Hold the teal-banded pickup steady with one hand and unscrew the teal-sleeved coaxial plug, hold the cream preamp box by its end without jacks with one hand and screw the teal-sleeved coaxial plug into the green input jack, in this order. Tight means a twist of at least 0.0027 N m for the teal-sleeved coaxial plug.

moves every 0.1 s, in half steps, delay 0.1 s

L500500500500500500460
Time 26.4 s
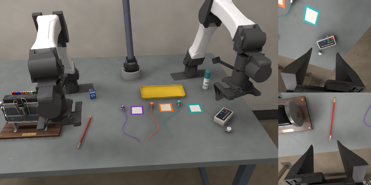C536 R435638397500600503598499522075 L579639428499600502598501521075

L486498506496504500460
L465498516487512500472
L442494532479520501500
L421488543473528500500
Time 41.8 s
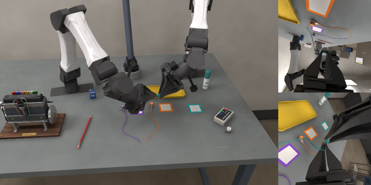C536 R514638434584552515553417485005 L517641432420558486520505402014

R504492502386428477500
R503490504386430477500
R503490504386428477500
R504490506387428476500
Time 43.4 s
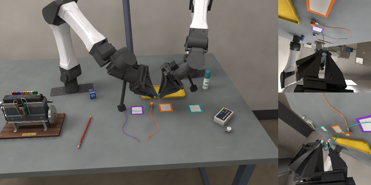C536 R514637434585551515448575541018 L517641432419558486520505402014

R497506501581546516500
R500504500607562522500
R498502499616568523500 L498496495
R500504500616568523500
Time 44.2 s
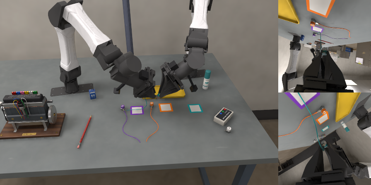C536 R514638434585551515506462592018 L517641432419558486520505402014

R501500498612566522500
R501500498612568522500
R501498498612568522500
R500496500613568520500
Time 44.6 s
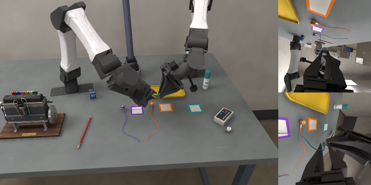C536 R514638434585551515545417532018 L517641432419558486520505402014

R499494502609566518500
R497496501603562517500
R497498501590554516500
R501498503559536511500
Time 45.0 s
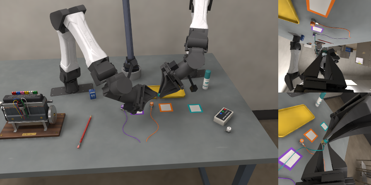C536 R514637434585551515551428453018 L517641432419558486520505402014

R503496504530518506500
R502496501513508502500
R501496503
hold
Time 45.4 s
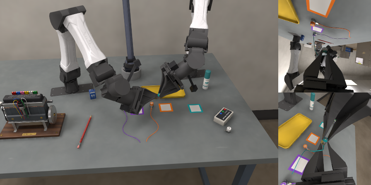C536 R514638434585551515547443433018 L517641432419558486520505402014

hold
hold
R501496503498498499488
hold
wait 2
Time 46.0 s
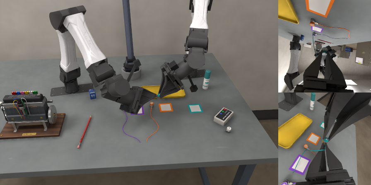C536 R514638434584551515547443433005 L517641432419558486520505402014

R504494502493496496500
R503500504463478493497
R501504503429456490500
R501504503407442485500
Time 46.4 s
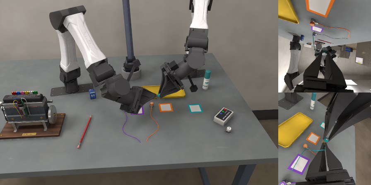C536 R514638434584551515549437439005 L517641432419558486520505402014

R501502503400436482507
R501498503400436482500
R499492502400436482500
R501492503401436480500
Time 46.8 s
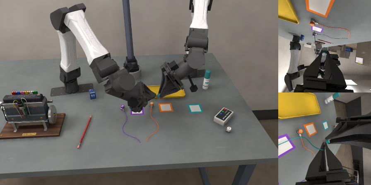C536 R514638434584552514551415510005 L517641432419558486520505402014

R501492503401434480500
R499494506400434482500
R498496508400436482500
R499496506400436482500
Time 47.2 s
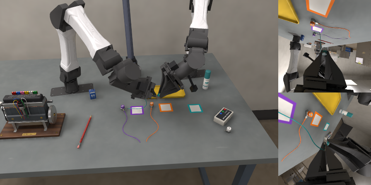C536 R514638433584552514523441577005 L517641432419558486520505402014

R502494505401436480500
R501494507401436480500
R503494508401436480500
R502496510398436481500
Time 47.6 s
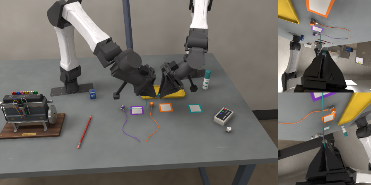C536 R514637433585551514482503598005 L517641432419558486520505402014

R502496510400436482500
R500496509404440482500
R500498509417446484513
R500498509445464489500
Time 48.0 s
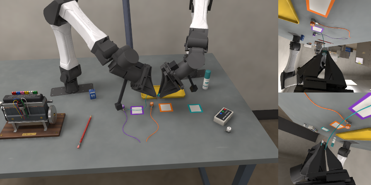C536 R515636433585551514452563561005 L517641432419558486520505402014

R500500509475482497500
hold
R498500504506502501500
R496504498541524507500
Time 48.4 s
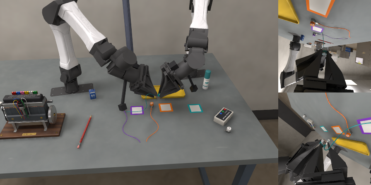C536 R515636434584551515447577536018 L517641432419558486520505402014

R496506498581548516500
R497504496606564521500
R497502496614568523500
R498504499614570523500
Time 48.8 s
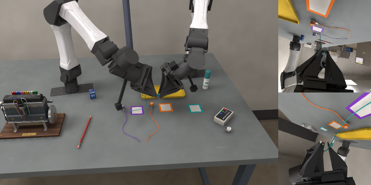C536 R514637433584552515457548576018 L517641432419558486520505402014

R498504499614568523500
R499502502612568522500
R500500500615570521500
R500502500612570522500
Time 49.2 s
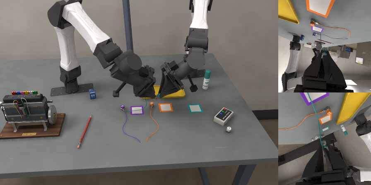C536 R513638433584552515497476597018 L517641432419558486520505402014

R500502500613570520500
R500502500613570520500
R500498500613570520500
R499496502613568520500
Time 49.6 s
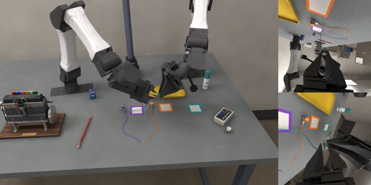C536 R513638434584552515540421547018 L517641432419558486520505402014

R498494504611568519500
R498496504607564517500
R498498504597558516488
R499496502562538510500
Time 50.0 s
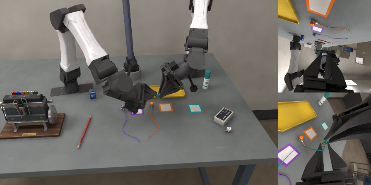C536 R513637434585551514553423464018 L517641432419558486520505402014

hold
R498496499506504501500
R497498501495496497497
R500502500461476494500
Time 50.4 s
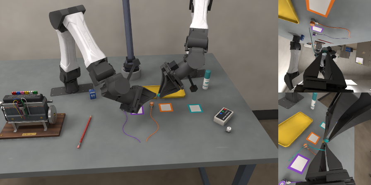C536 R514637434584552515548439437005 L517641432419558486520505402014

R503506504423450489500
R502506501399434484507
R503504499390430479500
R503498499386430477500
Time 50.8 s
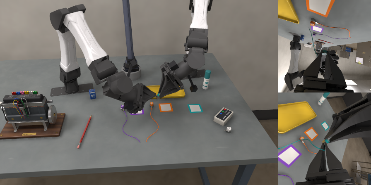C536 R514638434584552515554419480005 L517641432419557486520505402014

R503492499386430477500
R503490499385430479500
R504490502385428479500
R504490502386428477500
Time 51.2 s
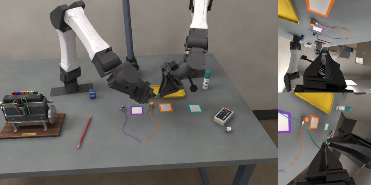C536 R514638434584552514534429562005 L517641432419558486520505402014

R504490502387428476500
R505490504387428476500
R504490506386428477500
R503490508388430478500
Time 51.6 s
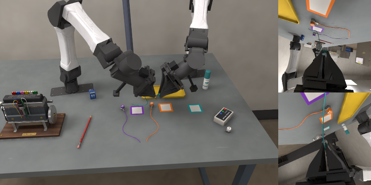C536 R514637433584552514488493599005 L517641432419558486520505402014

R502492510391430477500
R504492511394432479500
R503494513407438481513
R503496513439458488500
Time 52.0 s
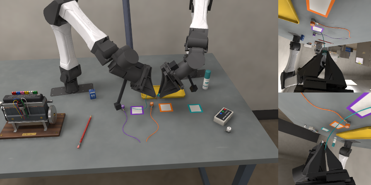C536 R514636433585552513453561564005 L517641432419558486520505402014

hold
hold
R500498504505502498500
R497502501541522507500
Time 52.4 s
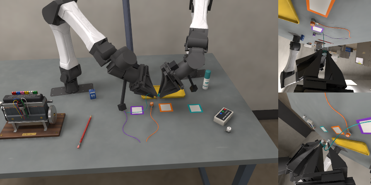C536 R515636434584552514447576537018 L517641432419558486520505402014

R496506498581546516500
R499504497607562519500
R499502497612568522500
R498502499614570523500
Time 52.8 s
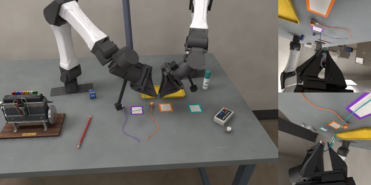C536 R514637433584552515457548576018 L517641432419558486520505402014

R500502500614570523500
R500502500614570523500
R500502500612570522500
R500502500613570520500
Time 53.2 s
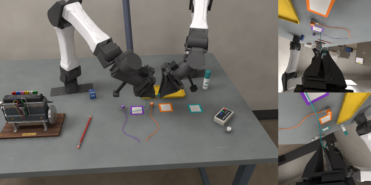C536 R514638433584552515498476597018 L517641432419558486520505402014

R499504502611568519500
R500502500613570520500
R499500502613570520500
R498496504613568520500
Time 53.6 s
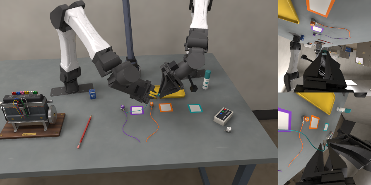C536 R514638434584552515540422547018 L517641432419558486520505402014

R498494504611568519500
R499496502603562517500
R498498504590554516500
R500498504560536509500
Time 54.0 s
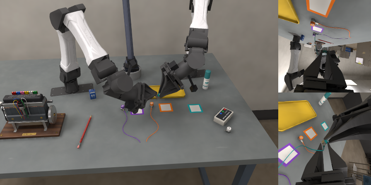C536 R514637434585552514553422466018 L517641432419558486520505402014

R503496504531518504500
R502496501511508501500
hold
hold
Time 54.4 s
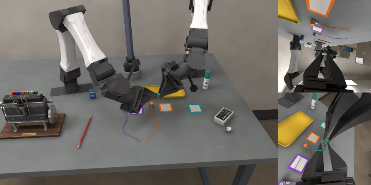C536 R514637435584552514548439437018 L517641432419558486520505402014

hold
hold
R501498503500500500488
hold
hold
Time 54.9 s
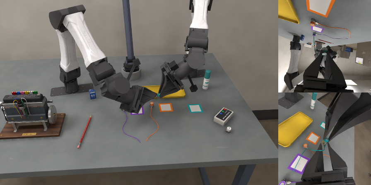C536 R514637435584552514548439437016 L517641432419558486520505402014

hold
R501498503496498498500
R502502501467480495497
R500508500429456490500
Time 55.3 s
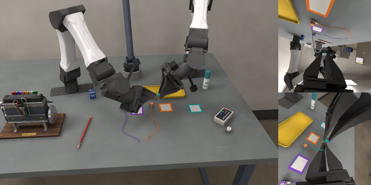C536 R514637435584552514548439437005 L517641432419558486520505402014

R501510498401438485500
R501508498391430482507
R502502496386430482500
R502496496387430480500
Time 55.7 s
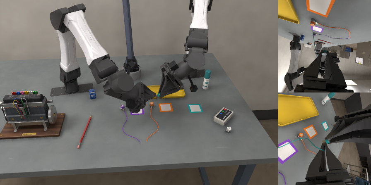C536 R514638434584552514553415497005 L517641432419558486520505402014

R501494498387432480500
R503494499385430479500
R502494501385430479500
R504494502387428480500
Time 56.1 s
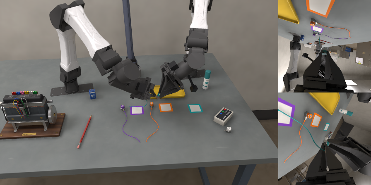C536 R514638433584552513526439575005 L517641432419558486520505402014

R503492504387430480500
R505492504388430478500
R504492506388430478500
R503494508387428480500
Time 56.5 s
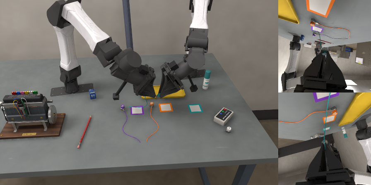C536 R514637433584552513481508598005 L517641432419558486520505402014

R502494510393432481500
R501496512402436483513
R501498512431454486500
R502498510468476493500
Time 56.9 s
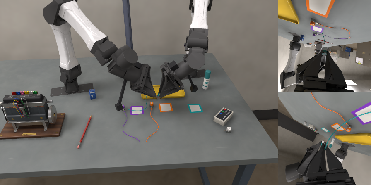C536 R514636433585552512450569552012 L517641432419558486520505402014

R502498505490492497500
R500498504500500500500
R497502501533520505500
R495506497575544515500
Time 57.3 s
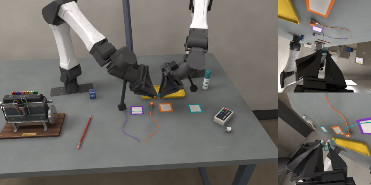C536 R515636434585552514447577537018 L517641432419558486520505402014

R499506497604562520500
R500504496615568521500
R497504496615570521500
R496504498615570521500
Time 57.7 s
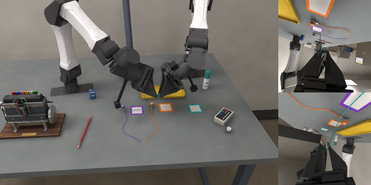C536 R514637433584552514464535586018 L517641432419558486520505402014

R497502501615570521500
R499502502613570520500
R500502500613570520500
R500504500611568519500
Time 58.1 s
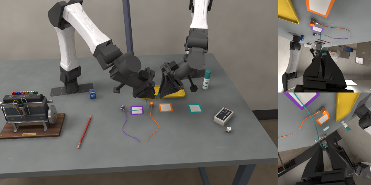C536 R513638433584552514509461592018 L517641432419558486520505402014

R500502500611568519500
R500500500613570520500
R499496502614570518500
R498494504612568517500
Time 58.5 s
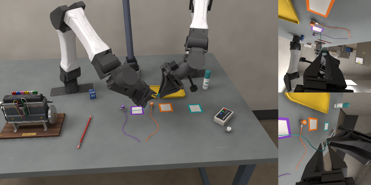C536 R513638433584552514546417531018 L517641432419558486520505402014

R498496504607566517500
R498498504601562516488
R497496501571542510500
R496494498536522504500
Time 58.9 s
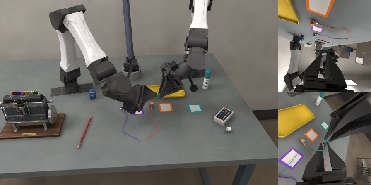C536 R513638434585552513551429451006 L517641432419558486520505402014

R498496499
R498496499498500499497
R498500499467480495500
R501506503429454490500
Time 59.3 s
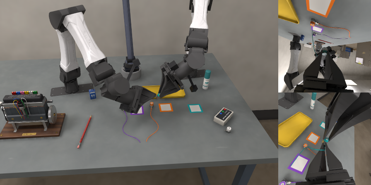C536 R513638434585551514547439436005 L517641432419558486520505402014

R502508501402438485506
R501506498393430483500
R501500498389430481500
R500496500387430480500
